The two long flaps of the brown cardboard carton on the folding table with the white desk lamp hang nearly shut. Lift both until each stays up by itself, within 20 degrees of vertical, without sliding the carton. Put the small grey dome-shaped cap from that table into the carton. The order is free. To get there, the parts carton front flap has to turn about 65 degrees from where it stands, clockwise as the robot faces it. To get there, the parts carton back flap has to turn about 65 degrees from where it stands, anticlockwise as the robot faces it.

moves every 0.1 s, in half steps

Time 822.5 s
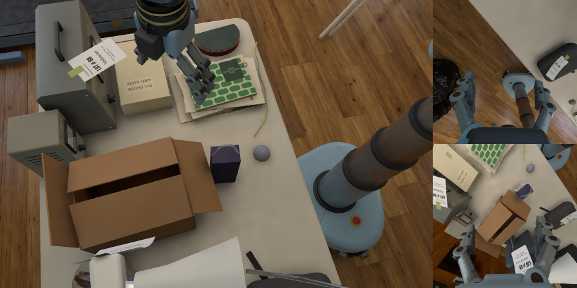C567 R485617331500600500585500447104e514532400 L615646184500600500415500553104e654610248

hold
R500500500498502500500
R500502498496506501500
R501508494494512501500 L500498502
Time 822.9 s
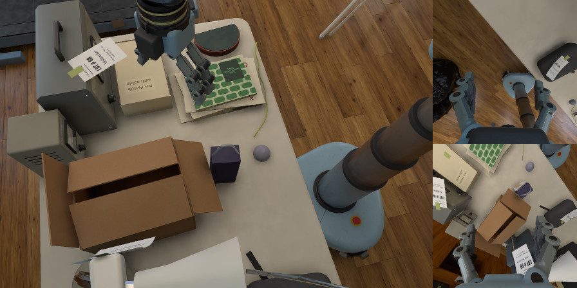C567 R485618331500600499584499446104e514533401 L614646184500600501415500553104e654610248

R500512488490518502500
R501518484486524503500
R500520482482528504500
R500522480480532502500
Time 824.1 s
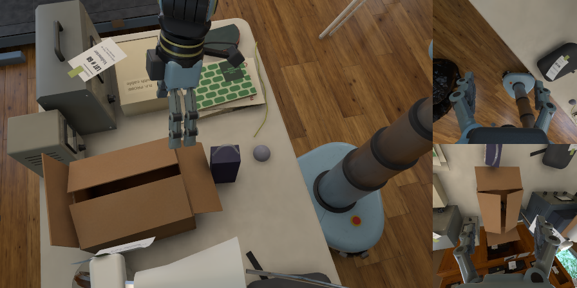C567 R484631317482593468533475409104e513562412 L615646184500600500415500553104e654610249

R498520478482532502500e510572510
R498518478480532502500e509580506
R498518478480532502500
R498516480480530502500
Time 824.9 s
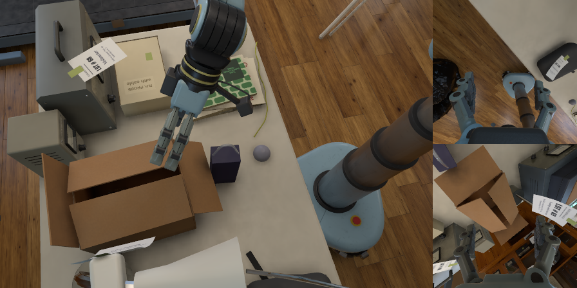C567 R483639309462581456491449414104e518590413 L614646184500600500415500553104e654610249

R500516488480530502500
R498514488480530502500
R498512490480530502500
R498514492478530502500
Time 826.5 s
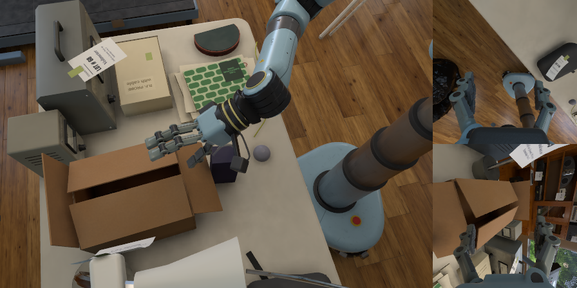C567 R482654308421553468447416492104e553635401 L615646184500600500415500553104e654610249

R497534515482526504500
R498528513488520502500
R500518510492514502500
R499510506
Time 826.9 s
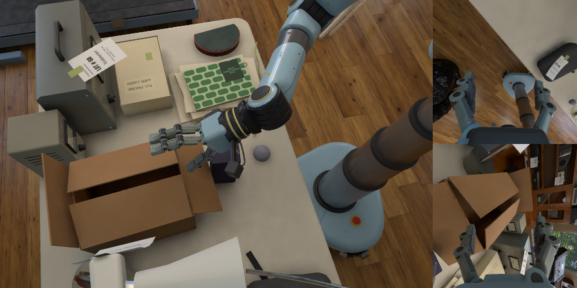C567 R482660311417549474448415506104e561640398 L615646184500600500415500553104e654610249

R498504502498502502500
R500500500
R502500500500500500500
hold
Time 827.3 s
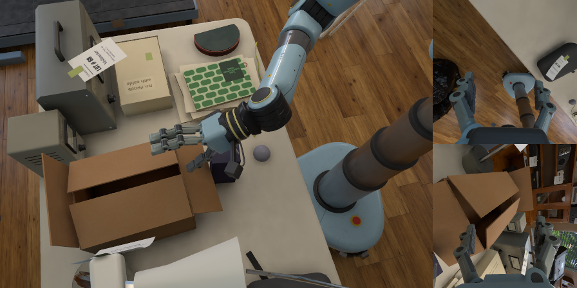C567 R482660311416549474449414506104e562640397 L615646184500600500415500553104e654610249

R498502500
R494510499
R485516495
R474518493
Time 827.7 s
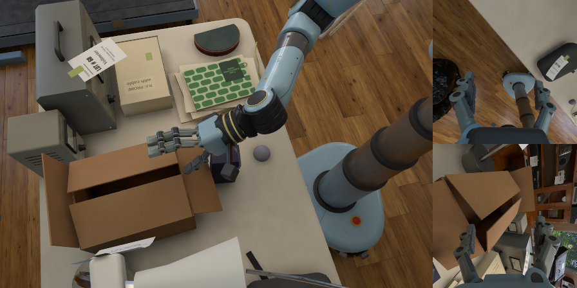C567 R480663310416548474449414506104e561640396 L615646184500600500415500553104e654610249

R469518488
R467520486498500498500
R474516483496502499500
R485508478493504497500
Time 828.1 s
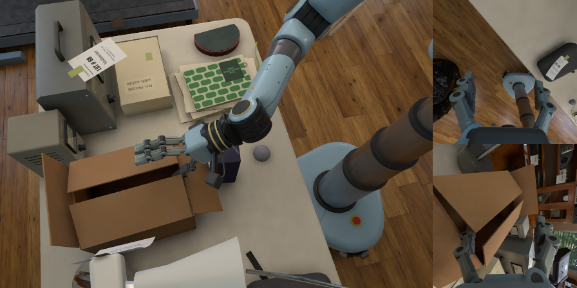C567 R473667307417549474448415508104e559640392 L614646184500600500415500553104e654610249

R499496476491506498500
R505484474489506498500
R509470476489506496500
R510454478491504496500
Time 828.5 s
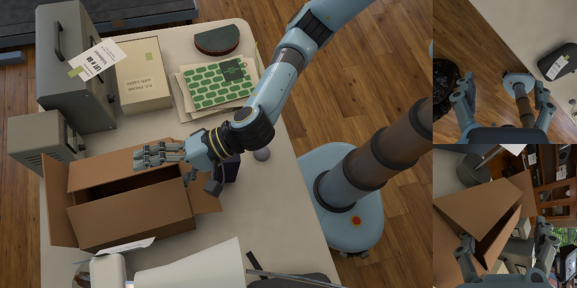C567 R474662302417549474446417516104e560642386 L615646184500600500415500553104e654610249

R509448476489506496500
R512450467487508496500
R515460462485510495500
R515472462485510495500
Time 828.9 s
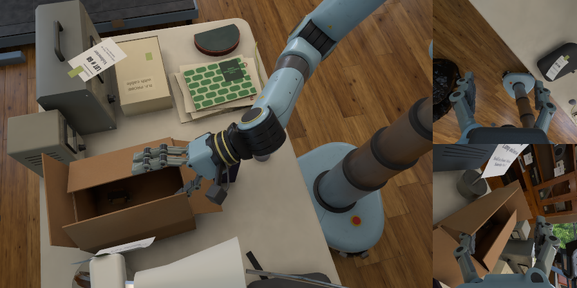C567 R477653295417549474445421527104e560643378 L615646184500600500415500553104e654610249

R514484467485508497500
R511494475489506496500
R504498491496502499500
R496502511504498501500
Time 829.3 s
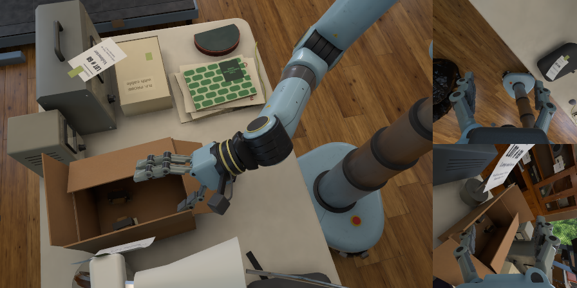C567 R478652290417549474445423533104e563644372 L615646184500600500415500553104e654610249

R490518531511492504500
R484536544518488507500
R480552551520488506500
R480562551520488506500
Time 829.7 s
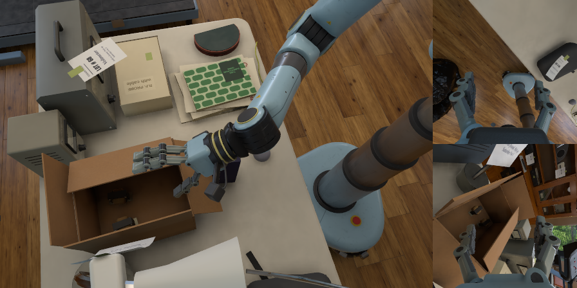C567 R475659298417549474446419521104e560642382 L615646184500600500415500553104e654610249

R483554548520490506500
R486534544518490507500
R489512537515492505500
R489500535515496505500
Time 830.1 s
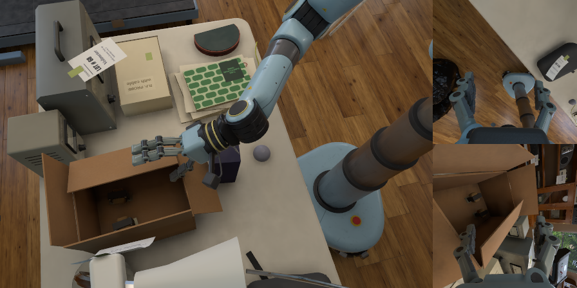C567 R472667308416549474449414505104e558640392 L615646184500600500415500553104e654610249

R490490533515500503500
R491482528513500504500
R493468526511500504500
R493452524511500504500
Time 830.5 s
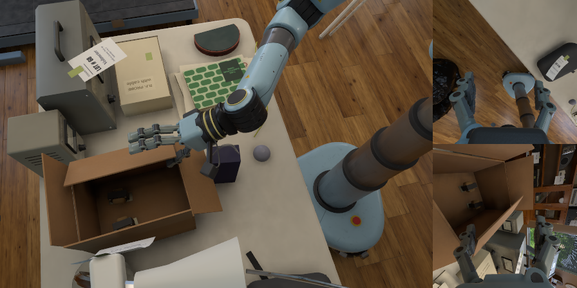C567 R470662314415549479451413497104e554637397 L615646184500600500415500553104e654610249

R489446529513502504500
R487448535517502503500
R486458540517500503500
R486468540517500505500
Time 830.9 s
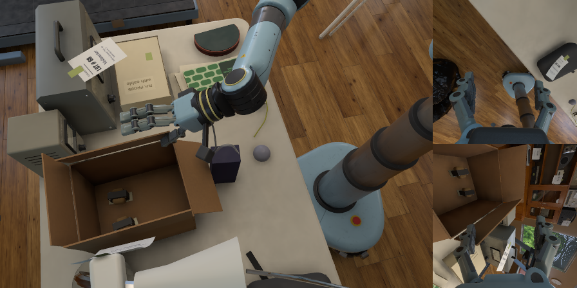C567 R468652322414549484453413487104e546629404 L614646184500600501415500553104e654610249

R489480535517502503500
R491490528513502502500
R495496517509500502500
R498498509504500501500
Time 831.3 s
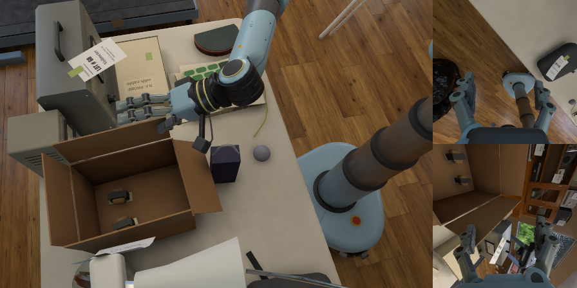C567 R466650327413549488454413480104e541624408 L615646184500600500415500553104e654610249

hold
hold
R502500500
R506498499
R514498497500500500494
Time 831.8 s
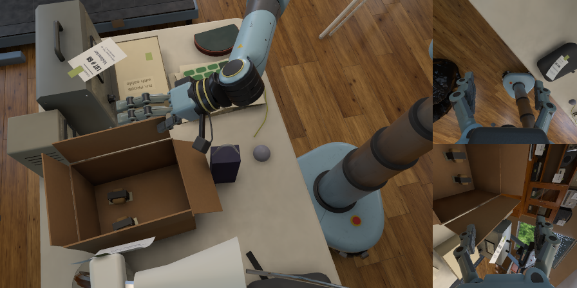C567 R466650327413549489454414480104e542625408 L614646184500600500415500553104e654610249

R530502498499500496500
R549508500498502490489
R571516510497502484500
R585528518498502480493
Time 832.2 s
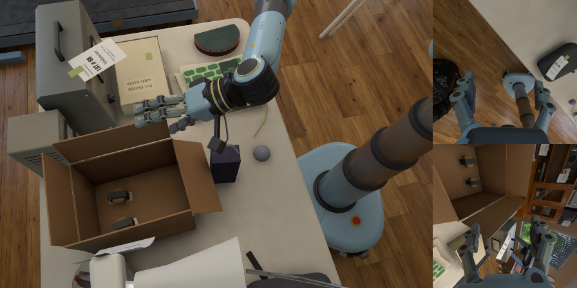C567 R476652327417554489448416482092e546627409 L614646184500600500415500553104e654610249

R593540528497502474500
R594550532496502470494
R591560535497504466500
R587568536497504464494
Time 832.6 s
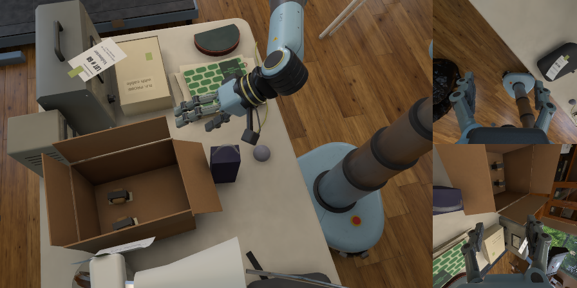C567 R495662333429569489432428485080e552626417 L615646184500600500415500553104e654610249

R584574534496504462500
R582580532494504460496
R579582529494506460500
R577582527496506460500
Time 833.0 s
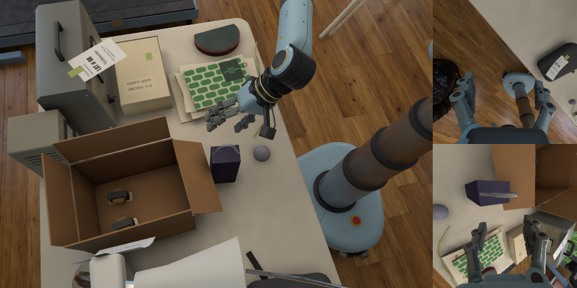C567 R513678340449585488415448490071e558624424 L615646184500600500415500553104e654610249

R576580523496504460500
R577578517494502458500
R577576509492502461500
R575572505492502461500
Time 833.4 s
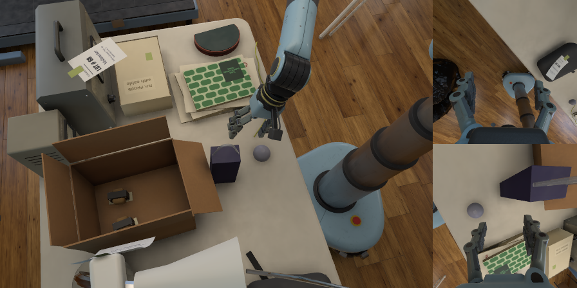C567 R529694343474595485404472494071e565625426 L614646184500600500415500553104e654610249

R567564499493502465500
R556552495494502469500
R542538494493502477500
R526522497495500487500
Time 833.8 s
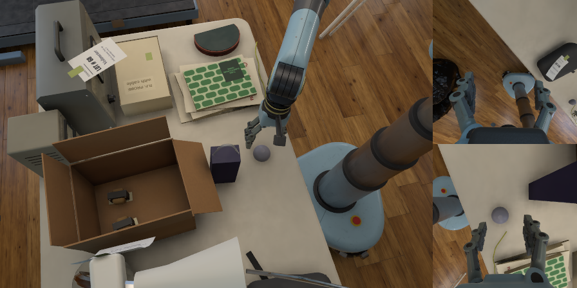C567 R541706342494598480400493497071e571629425 L615646184500600500415500553104e654610249

R512510500498500492500
hold
hold
hold
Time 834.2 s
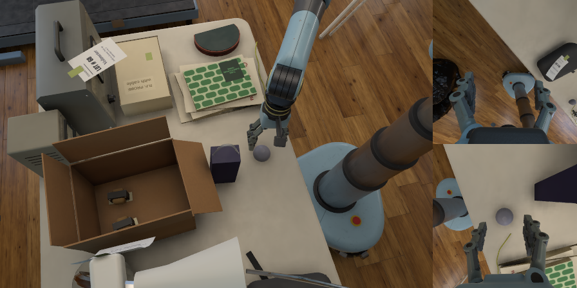C567 R542707342497598480400497497071e572629424 L614646184500600500415500553104e654610249

R500506500
R500516500
R502530498
R501538496
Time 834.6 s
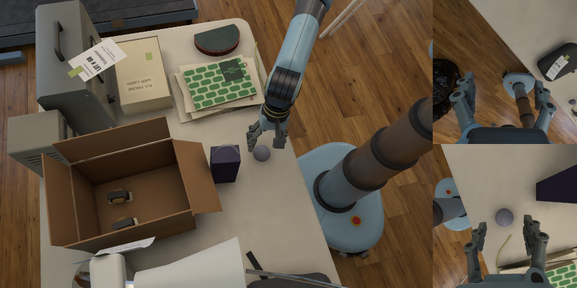C567 R542710342498598480400497497071e574631423 L615646184500600500415500553104e654610249

R501544496498498502500
R499544496
R499536496
R499526496
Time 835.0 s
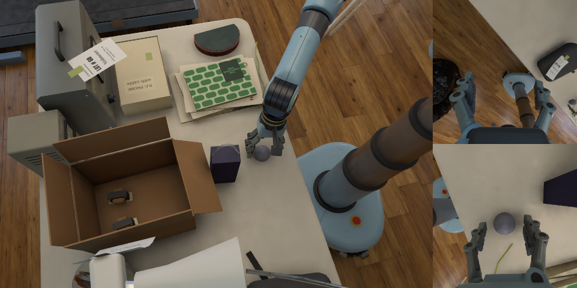C567 R542719341497598479400496496071e578635418 L615646184500600500415500553104e654610249

R501518496
R500510498
R500504500
hold
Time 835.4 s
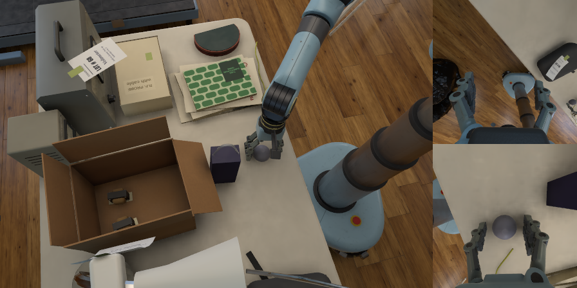C567 R542722340497598479400496496071e579636416 L615646184500600500415500553104e654610249

hold
R500500500500502500473
hold
R500498500500500500500
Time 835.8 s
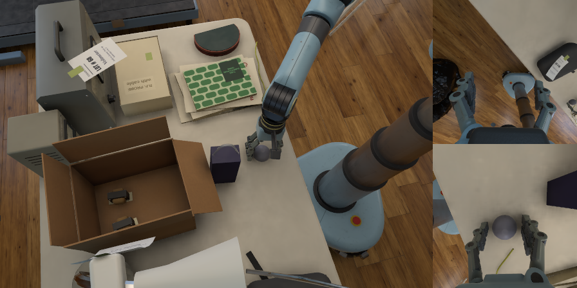C567 R542722340497598479400496497059e579636416 L615646184500600500415500553104e654610249

hold
hold
hold
hold
R500490502500500500492
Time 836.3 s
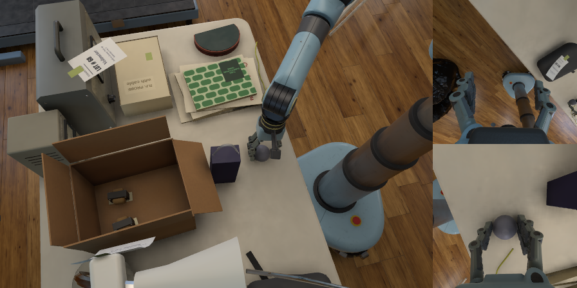C567 R542722340497598479400496496050e579636416 L615646184500600500415500553104e654610249

R501476504
R502454508
R502438512
R502440510
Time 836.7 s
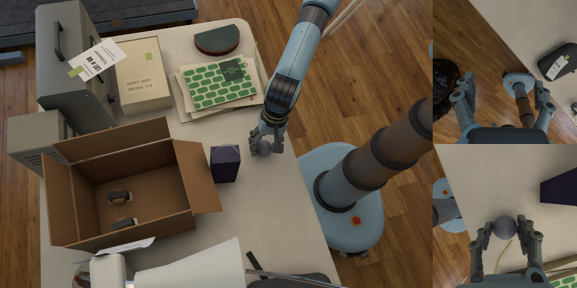C567 R542713342496598479400495497050e576632422 L615646184500600500415500553104e654610249

R502454510
R501476506
R500492502
hold
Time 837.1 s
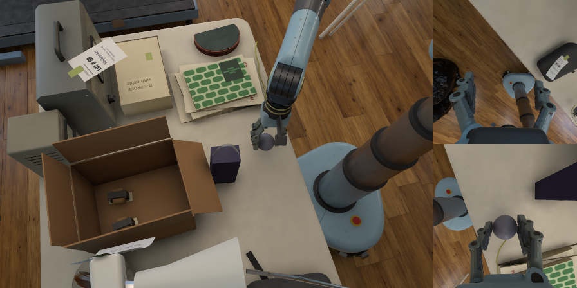C567 R543707343497598479400496496050e572628425 L615646184500600500415500553104e654610249

hold
R490490502502500500500
R480478502506500501500
R464460503511498502500
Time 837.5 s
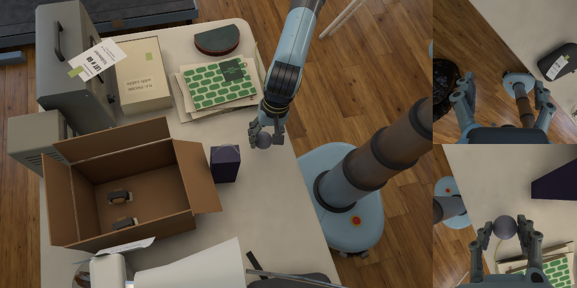C567 R540704343497598482400496496050e569627425 L615646184500600500415500553104e654610249

R448446506515498501500
R434432507517498503500
R426424507519498502500
R423420501521498504500
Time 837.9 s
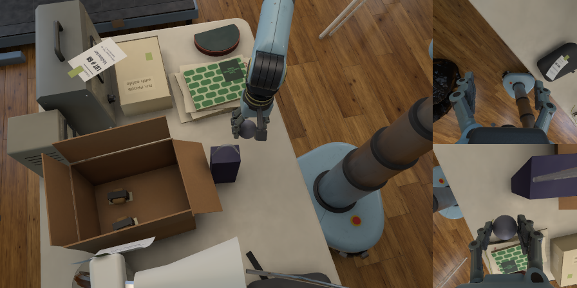C567 R525690345495600494400495494050e550619424 L614646184500600500415500553104e654610249

R424418495521500504500
R426416486517504503500
R426416478515506503500
R429418469511510502500
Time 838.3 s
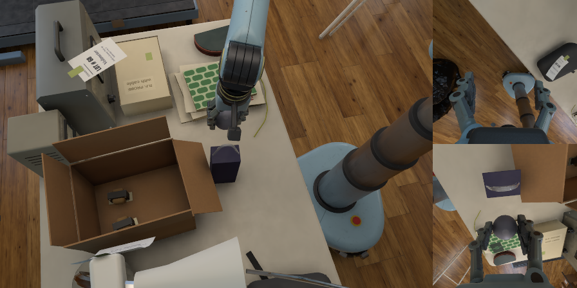C567 R512674342494600505400494496050e534612416 L615646184500600500415500553104e654610249

R432422459505514503500
R434436444496518503500
R435452431491520504500
R435478421484524503500
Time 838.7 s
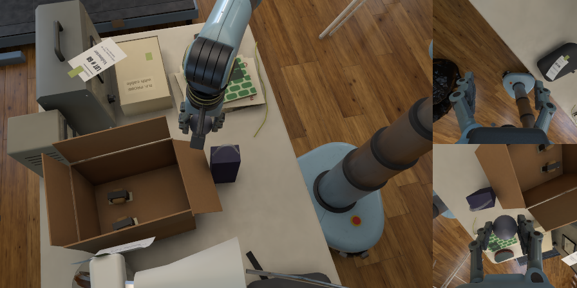C567 R495660329493600504401493510050e528615402 L614646184500600500415500553104e654610249

R434502415478526504500
R432528418476528503500
R432546426478528502500
R432562438482530502500
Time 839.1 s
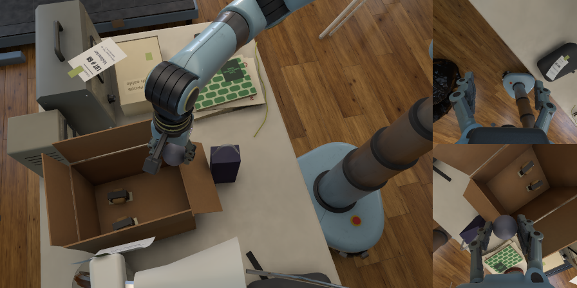C567 R481667313493599491405496531050e529623384 L615646184500600500415500553104e654610249

R433574450484530503500
R439586461486528503500
R449596469488526500500
R460602475488526500500
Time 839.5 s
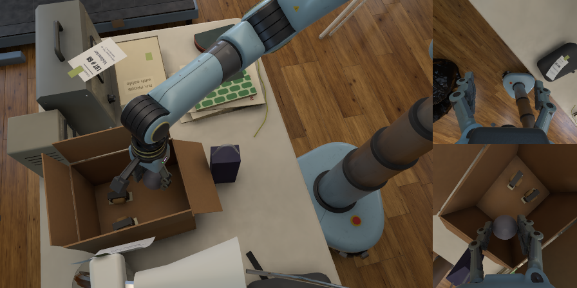C567 R469685306491598484413500549050e531625371 L614646184500600500415500553104e654610249

R469606478488528502500
R476608482487528505500
R485606487487526505500
R492596491489520504500
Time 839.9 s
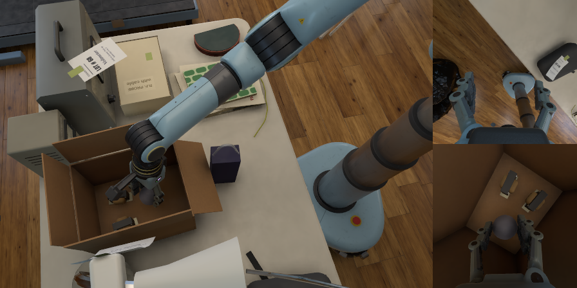C567 R464708303487597478424504565050e533625360 L614646184500600500415500553104e654610249

R497582495493516504500
R500560498496510503500
R502542498498506502500
R502526500
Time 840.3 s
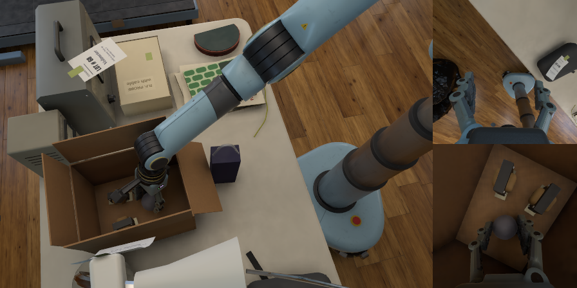C567 R464719302484596476428506569050e531621349 L614646184500600500415500553104e654610249

R504514499
hold
hold
hold
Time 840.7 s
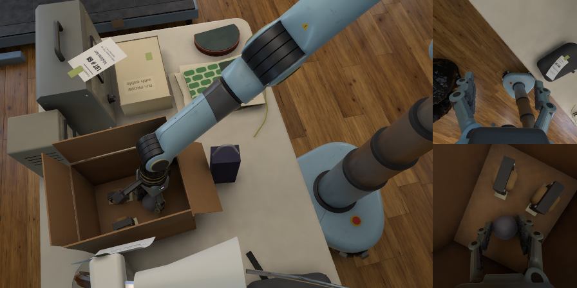C567 R464720302483596476428505569050e530618346 L614646184500600500415500553104e654610249

R500500502500500500515
hold
hold
hold
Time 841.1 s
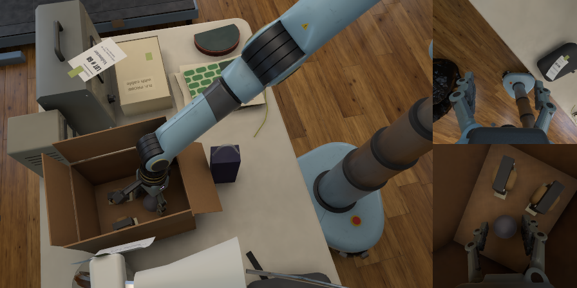C567 R464720302483596476428505569065e530618346 L614646184500600500415500553104e654610249

R502494498500498500500
R504482497502496498500
R504462497503494495500
R505440495505490493500
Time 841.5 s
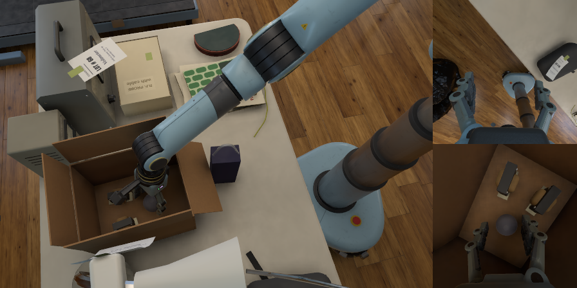C567 R464715301486596477426505567065e531622350 L614646184500600501415500553104e654610249

R505418495507484495500
R501402496505480497500
R499394496502480500500
R500390498501480504500
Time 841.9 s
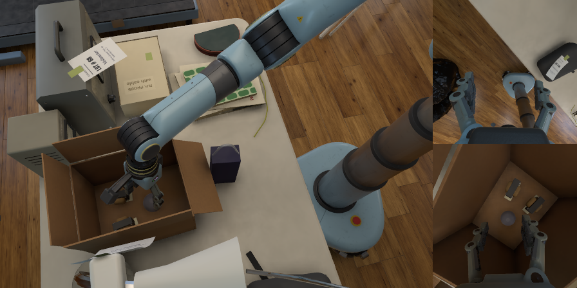C567 R464694300490597478418504557065e531624360 L614646184500600501415500553104e654610248

R500390500501478506500
R502390502501478506500
R503390504501478506500
R505390505502480508500
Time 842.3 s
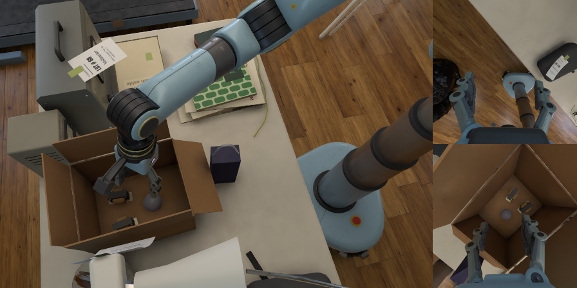C567 R464671300487597478410498544065e528622368 L615646184500600501415500553104e654610248

R507390507502480508500
R510390508502480508500
R509396506502482508500
R507408505501484506500
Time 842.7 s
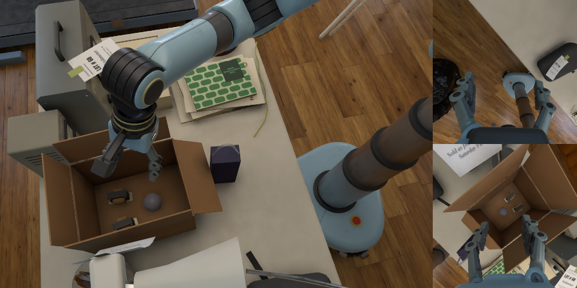C567 R466651301484596477406492533065e523617373 L615646184500600501415500553104e654610249

R507428505499486504500
R503450504498490502500
R502472502500494502500
hold
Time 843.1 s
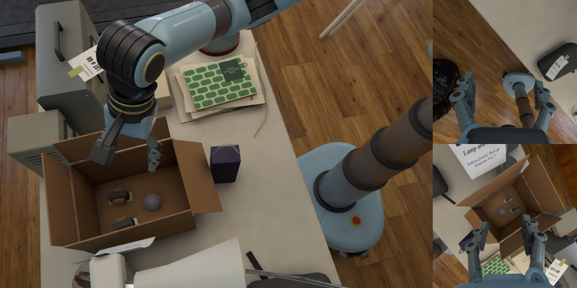C567 R467640302483595476404489526065e521614375 L614646184500600500415500553104e654610249

hold
hold
R500498502
hold
hold
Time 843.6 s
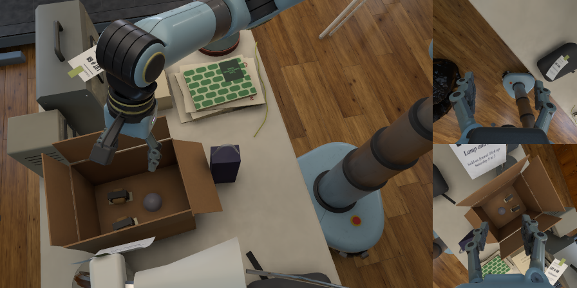C567 R467640302483595476404489526065e520613375 L614646184500600500415500553104e654610249

hold
hold
hold
hold
